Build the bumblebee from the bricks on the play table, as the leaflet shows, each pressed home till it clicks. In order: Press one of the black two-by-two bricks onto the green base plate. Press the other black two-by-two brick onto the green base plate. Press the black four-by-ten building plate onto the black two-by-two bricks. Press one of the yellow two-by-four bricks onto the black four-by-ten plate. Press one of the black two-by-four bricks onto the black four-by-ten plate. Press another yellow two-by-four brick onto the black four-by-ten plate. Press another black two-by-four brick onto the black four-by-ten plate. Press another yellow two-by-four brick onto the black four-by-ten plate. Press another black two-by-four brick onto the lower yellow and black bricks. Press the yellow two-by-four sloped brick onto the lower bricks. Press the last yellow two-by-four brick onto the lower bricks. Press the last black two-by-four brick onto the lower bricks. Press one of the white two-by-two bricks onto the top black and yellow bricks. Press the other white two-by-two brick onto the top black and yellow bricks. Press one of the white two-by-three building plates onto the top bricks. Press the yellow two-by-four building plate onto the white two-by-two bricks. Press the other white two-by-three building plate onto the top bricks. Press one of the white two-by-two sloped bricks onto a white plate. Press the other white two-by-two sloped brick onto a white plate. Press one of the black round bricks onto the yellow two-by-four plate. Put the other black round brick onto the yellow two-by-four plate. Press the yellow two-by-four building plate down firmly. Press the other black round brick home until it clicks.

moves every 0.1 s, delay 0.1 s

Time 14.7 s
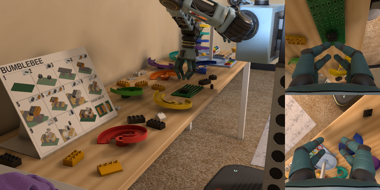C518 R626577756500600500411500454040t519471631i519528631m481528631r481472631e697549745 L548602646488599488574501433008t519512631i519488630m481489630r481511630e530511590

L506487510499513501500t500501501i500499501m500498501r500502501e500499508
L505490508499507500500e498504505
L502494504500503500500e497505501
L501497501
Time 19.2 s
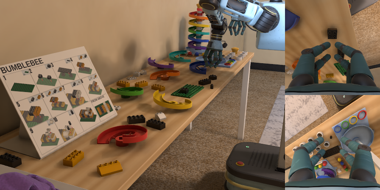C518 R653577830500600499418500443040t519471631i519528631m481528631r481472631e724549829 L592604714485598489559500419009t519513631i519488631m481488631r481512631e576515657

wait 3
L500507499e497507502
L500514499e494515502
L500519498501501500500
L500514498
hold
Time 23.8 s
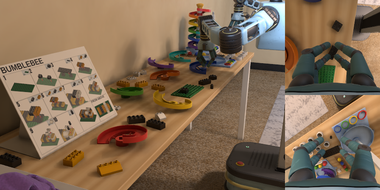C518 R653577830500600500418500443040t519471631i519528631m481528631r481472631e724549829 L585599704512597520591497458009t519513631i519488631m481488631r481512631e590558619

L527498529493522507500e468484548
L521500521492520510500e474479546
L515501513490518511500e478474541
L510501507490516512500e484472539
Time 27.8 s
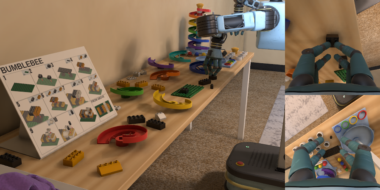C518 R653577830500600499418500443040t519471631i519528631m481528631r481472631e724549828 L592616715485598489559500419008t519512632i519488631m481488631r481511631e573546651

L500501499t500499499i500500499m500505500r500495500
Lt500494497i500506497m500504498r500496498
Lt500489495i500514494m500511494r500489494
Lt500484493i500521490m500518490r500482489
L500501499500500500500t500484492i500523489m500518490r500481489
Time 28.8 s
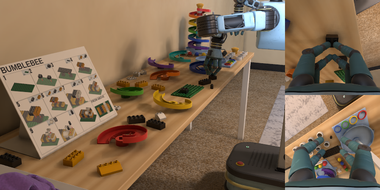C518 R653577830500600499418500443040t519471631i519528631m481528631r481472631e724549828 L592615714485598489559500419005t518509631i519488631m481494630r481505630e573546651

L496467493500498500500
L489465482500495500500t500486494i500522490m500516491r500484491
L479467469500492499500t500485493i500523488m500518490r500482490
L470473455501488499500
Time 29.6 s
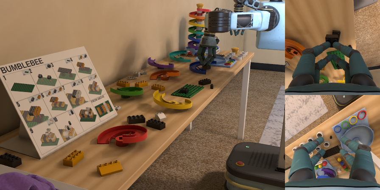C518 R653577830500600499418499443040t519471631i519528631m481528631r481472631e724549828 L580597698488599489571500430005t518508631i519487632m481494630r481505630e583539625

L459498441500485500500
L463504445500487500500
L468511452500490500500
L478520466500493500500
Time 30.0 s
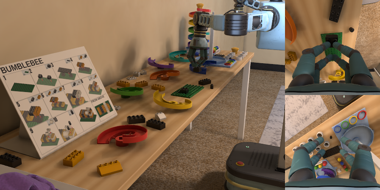C518 R653577830500600499418499443040t519471631i519528631m481528631r481472631e724549828 L565596674492599488584500446005t518508631i519487632m481494630r481505630e596540609

L487526480
L495525491
L499519497
L501510499
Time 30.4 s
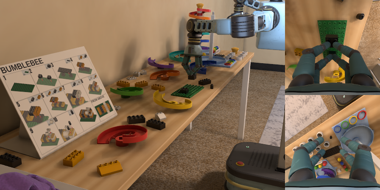C518 R653577830500600500418500443040t519471631i519528631m481528631r481472631e724549828 L559603665494599488587500451005t518508631i519487632m481494630r481505630e601541606

hold
hold
hold
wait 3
L501503499499499502500
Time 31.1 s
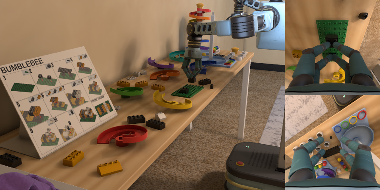C518 R653577830500600500418500443040t519471631i519528631m481528631r481472631e724549828 L559606665493599487587500451005t518508631i519487632m481494630r481505630e600542606

L502506499499499503500
L502510499499498503500
L502512499
L501512499
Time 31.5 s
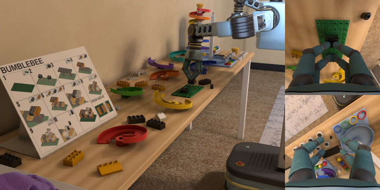C518 R653577830500600500418500443040t519471631i519528631m481528631r481472631e724549828 L559609665490599486588502452005t518508631i519487632m481494630r481505630e601542606

L501510499500500501500
L501508499
L501506499
L501505500
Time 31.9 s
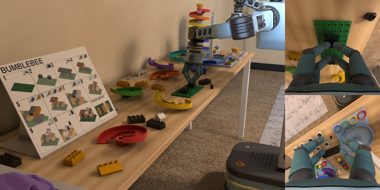C518 R653577830500600500418500443040t519471631i519528631m481528631r481472631e724549828 L559612665490598486588502453005t518508631i519487632m481494630r481505630e600542606

L501505500
L501506500
L500507499
L500509498
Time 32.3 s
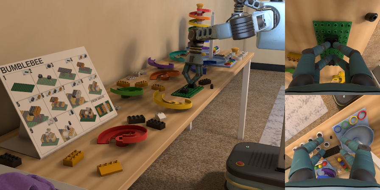C518 R653577830500600500418500443040t519471631i519528631m481528631r481472631e724549828 L559613665489598486588503453005t518508631i519487632m481494630r481505630e600543607

L500509498
hold
hold
hold
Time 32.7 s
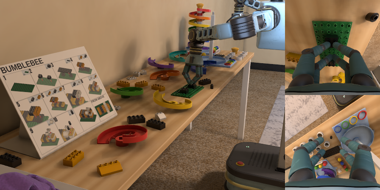C518 R653577830500600500418499443040t519471631i519528631m481528631r481472631e724549828 L559614664489599487588503453005t518508631i519487631m481494630r481505630e600543606

L500503499
L500499500m500517490r500483490
Lt500491495i500518492m500511493r500489493
L500498500t500499498i500507497m500500498r500500498
Lt500505500i500499499m500492501r500508501
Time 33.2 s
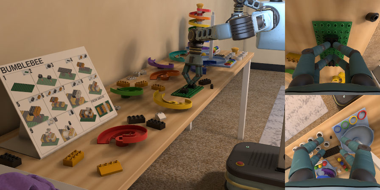C518 R653577830500600500418500443040t519471631i519528631m481528631r481472631e724549829 L559614665490599486588503453005t518508631i519487631m481494630r481505630e600543607

Lt500506501i500498500m500492502r500509502
Lt500505501
R500500501 L501499500r500504501
R496504506500497500500 L501493500t500501500
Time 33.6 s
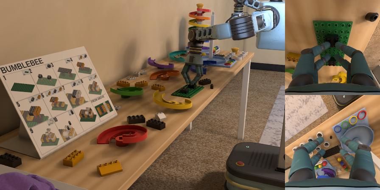C518 R653577830500600500418500443040t519471631i519528631m481528631r481472631e724549828 L559614665490598486588503453012t518514631i519486631m481487631r481514631e600543607

R492508512501493500500 L501485500500499500500
R489511518501484501500 L502475498501498499500
R487513521502475502500 L504468495502495498500
R486513522502467503500 L508458490504490497500
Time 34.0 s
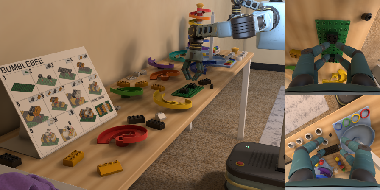C518 R649580834500600500425500433040t519471631i519528631m481528631r481472631e723547829 L559608664490599487589503454013t518515631i519486631m481486631r481514631e601542606

R486513521503462504500 L513452484506485496500
R487512521503460504500 L517449480508483495500e528499484
R487512521503459504500e497501501 L519451478508483495500e529503485
R487512521502458504500e494496504 L518458480507486496500
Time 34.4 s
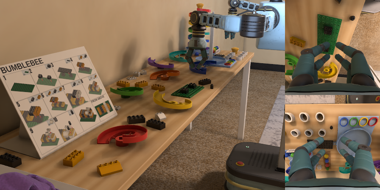C518 R644585842495600501463499407041t519471631i519528631m481528631r481472631e721545831 L564591659496600493595502470013t518515631i519486631m481486631r481514631e609540601

R487512521501458504500e493494503 L515466483505489497500
R487513521501458505500 L511476487
R487513521500459505500 L508483491501497498500
R487513521500459505500 L504490495
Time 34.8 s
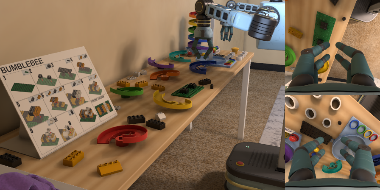C518 R639589850490600498514499401041t519471631i519528631m481528631r481472631e718544832 L569579654499600499598500482013t518515631i519486631m481486631r481514631e617542598

R487513521499459504500
R486514521499459504500 L501499499
R487514520499460504500
R487515519499463504500
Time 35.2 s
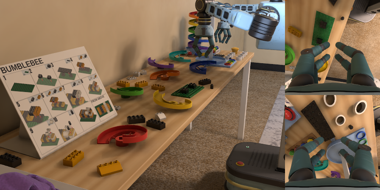C518 R634594857489599490560498420041t519471631i519528631m481528631r481472631e712540834 L570578653500600499598499482013t518515631i519486631m481486631r481514631e618542597

R488517519499467503500
R490522516499475503500
R492525512499483502500
R496523506
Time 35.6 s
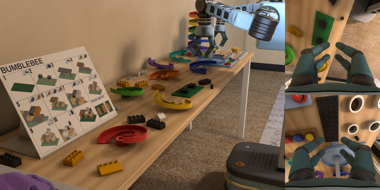C518 R629601863491598484585499448041t519471631i519528631m481528631r481472631e702536837 L570578653501600499598499482013t518515631i519486631m481486631r481514631e618542597

R499518502
R500510500
R501504500
hold
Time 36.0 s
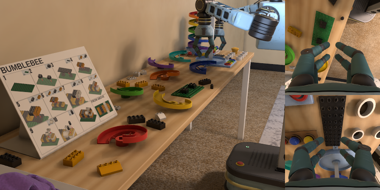C518 R628607864491598483588500452041t519471631i519528631m481528631r481472631e699536837 L570578653501600499598499482013t518515631i519486631m481486631r481514631e618542597

hold
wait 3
R501506500
R502514501
R503521501501499500500
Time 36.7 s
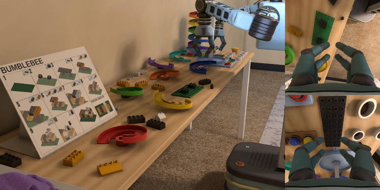C518 R628609865491598483588500452041t519471631i519528631m481528631r481472631e699536837 L570578653501600499598499482013t518515631i519486631m481486631r481514631e618542597

R503522501
R502520500
R501516500
R501511500
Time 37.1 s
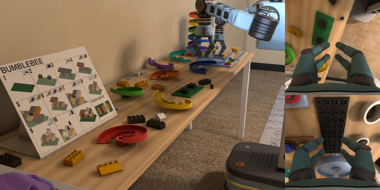C518 R629616865491598484588500453041t519471631i519528631m481528631r481472631e697538838 L570578653501600499598499482013t518515631i519486631m481486631r481514631e618542597

R501507499
hold
hold
hold
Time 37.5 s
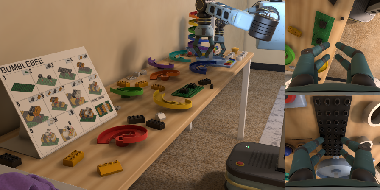C518 R629619865491598484588500453041t519471631i519528631m481528631r481472631e696539838 L570578653501600499598499482013t518515631i519486631m481486631r481514631e618542597

Rt500505500i500495500m500495500r500505500
R501500500
Rt500505500i500495500m500495500r500505500
Rt500499500i500498500m500495500r500505500
Rt500505499i500491498m500493498r500507498
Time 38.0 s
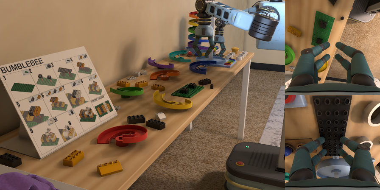C518 R629619865491598484588500453036t519474631i519526631m481524631r481476631e696539838 L570578653501600499598499482013t518515631i519486631m481486631r481514631e618542597

Rt500511497i500483495m500486495r500514495
Rt500516495i500476491m500481492r500519492
Rt500516495i500477492m500485494r500515494
Rm500492497r500508497
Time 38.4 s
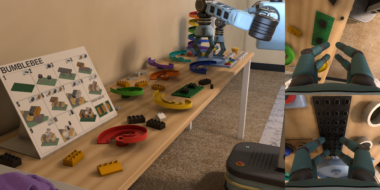C518 R629619865491598484588500452035t519474631i519525631m481514628r481486628e696539838 L570578653501600499598499482013t518515631i519486631m481486631r481514631e618542597

Rm500497499r500503499
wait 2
R500493499
R501484499
R501473498t500511497i500483495m500503501r500498501
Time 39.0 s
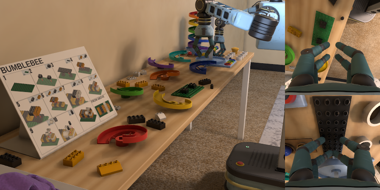C518 R629618865491598484588500453034t519475631i519525631m481507626r481493626e696538838 L570578653501600499598499482013t518515631i519486631m481486631r481514631e618542597

R502464494t500507498i500489497m500508503r500492503
R505459483t500508498i500488497m500506503r500494503
R509457470t500510498i500485496m500502501r500498501
R514459455499500500500t500511497i500483495m500497499r500503499
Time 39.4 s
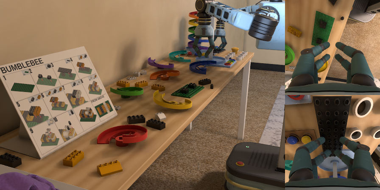C518 R630605862491598484588501452035t519475631i519525631m481512628r481488628e701537837 L570578653501600499598499482013t518515631i519486631m481486631r481514631e618542597

R517463445499498500500t500513497i500481494m500494498r500506498
R519468441499489499500t500514496i500479493m500493497r500507497
R518472442499477499500t500515496i500476492m500493497r500507497
R516477448499467499500
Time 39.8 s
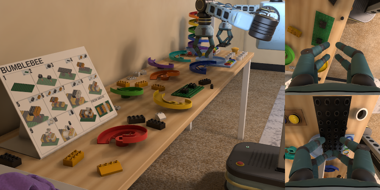C518 R636593843492598484591501459034t519475631i519525631m481507626r481493626e714541834 L570578653501600499598499482013t518515631i519486631m481486631r481514631e618542597

R514480453499461499500t500515495
R513482456500458499500r500503498
R513483456500457499500
R513483457499457500500
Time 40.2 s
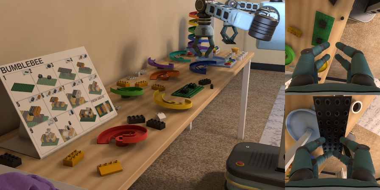C518 R641585826500599483600500504034t519475631i519526631m481507626r481494626e717542833 L570578653501600499598499482013t518515631i519486631m481486631r481514631e618542597

R513483457499458500500
R512485460499461500500
R511486463500465499500
R510487466499471499500
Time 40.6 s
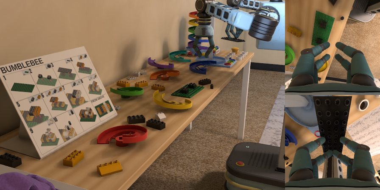C518 R646580812508599486586500552034t519475631i519526631m481506626r481493626e716540833 L570578653501600499598499482013t518515631i519486631m481486631r481514631e618542597

R509488469499478499500
R509490475499486500500
R507493481499493500500
R505496489499497500500
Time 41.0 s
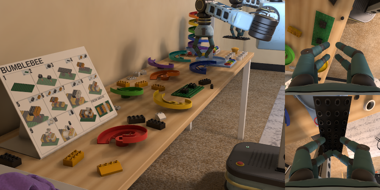C518 R649576802512599489570500571034t519475631i519526631m481506626r481493626e713538834 L570578653501600499598499482013t518515631i519486631m481486631r481514631e618542597

Rt500513497i500479493m500499500r500501500
Rt500508498i500486496m500506502r500495502
Rt500507499i500488497m500508503r500493503
hold
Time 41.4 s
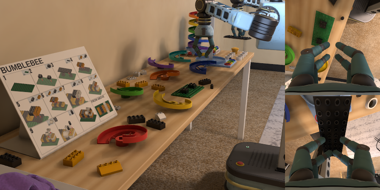C518 R650575800512599488569500572035t519475631i519526631m481509627r481491627e713538834 L570578653501600499598499482013t518515631i519486631m481486631r481514631e618542597

Rm500503501 B500501501
B500507508
B501518520
B502530535
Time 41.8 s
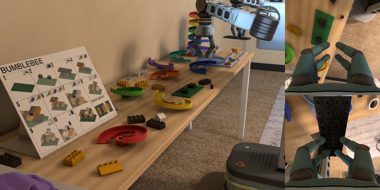C518 R648575799512599488568501573034t519475631i519526631m481513629r481487629e711538834 L570577650500600499599499484013t518515631i519486631m481486631r481514631e618542596

B502542549
B501552560
B501558567
B501562572
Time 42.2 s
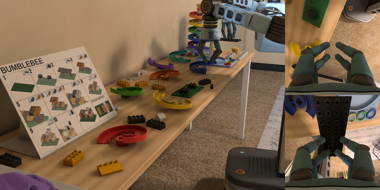C518 R626575775514599490556500583034t519475631i519526631m481513629r481487629e686537822 L572578616501600499600499499013t518515631i519486631m481486631r481514631e627542573

B501563574
B501562572
B501557566
B501550558
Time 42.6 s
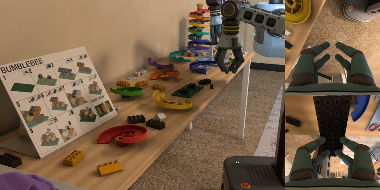C518 R604575741516599493539500592034t519475631i519526631m481513629r481487629e651538796 L581578575501600500598499518013t518515631i519486631m481486631r481514631e646542541

B501541548
B501530535
B501518521
hold
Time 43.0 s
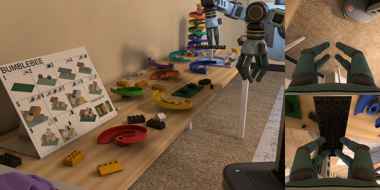C518 R593575711516599496524500597034t519475631i519526631m481513629r481487629e631538774 L595578543501600500594499533013t518515631i519486631m481486631r481514631e664542521

hold
hold
hold
hold
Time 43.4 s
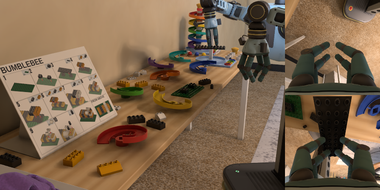C518 R592575711516599496524500597034t519475631i519526631m481513629r481487629e629538772 L596578544501600499594499534013t518515631i519486631m481486631r481514631e665542519

hold
hold
hold
R497502494500499500500
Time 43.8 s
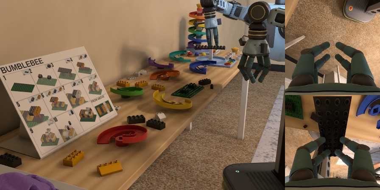C518 R592575711516599496524500597034t519475631i519526631m481513629r481487629e629537772 L596578543501600500594499534013t518515631i519486631m481486631r481514631e665542519

R492505485500497500500
R485509472500490500500
R480513463500483501500t500508498i500487497m500499500r500501500
R477515456500473501500t500509498i500485496m500497499r500503499
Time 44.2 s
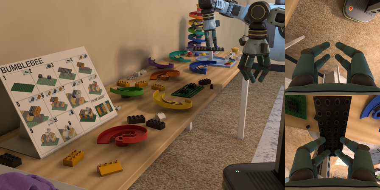C518 R589577706517599497520500598034t519475631i519526631m481513629r481487629e623534770 L596578543501600500594499534013t518515631i519486631m481486631r481514631e665542519

R475517452499466501500t500511497i500482495m500495498r500505498
R474517450499461501500t500512496i500480494m500494497r500506497e441482459
R474518450498460501500t500514496i500478493m500493497r500507497e445487452
R473518450498460502500t500515495i500476491m500493497r500507497e451492450
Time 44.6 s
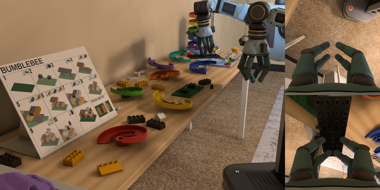C518 R579583688517598505476499597034t519475631i519526632m481508626r481492627e602527758 L596578543501600500594499534013t518515631i519486631m481486631r481514631e665542519

R474519451498460502500m500496498r500505498
R474520452498460502500
R475522454498461501500i500476492
R478525458498466501500
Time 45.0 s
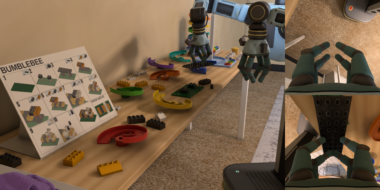C518 R570591670512599511433500574034t519475631i519526631m481507626r481494626e585526739 L596578543501600500594499534013t518515631i519486631m481486631r481514631e665542519

R481528464499473502500
R488530476499483502500
R493530487499491501500
R498525496499496501500
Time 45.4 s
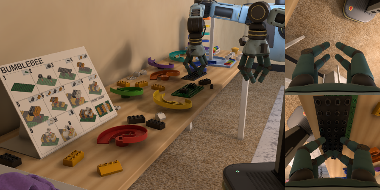C518 R563601658508599514414500551034t519475631i519526632m481507626r481494626e578530724 L596578543501600500594499534013t518515631i519486631m481486631r481514631e665542519

R500518500
R501510501
Rt500510497i500482494m500502501r500497501
Rt500507499i500488497m500508503r500492503
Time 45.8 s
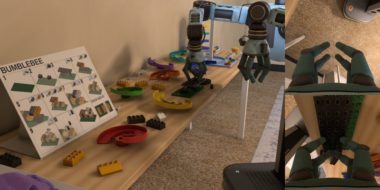C518 R563607657507599513413500549034t519475631i519526632m481507626r481494626e577534722 L596578543501600500594499534013t518515631i519486631m481486631r481514631e665542519

R500499501499500500500m500507503
hold
Rt500507498
hold
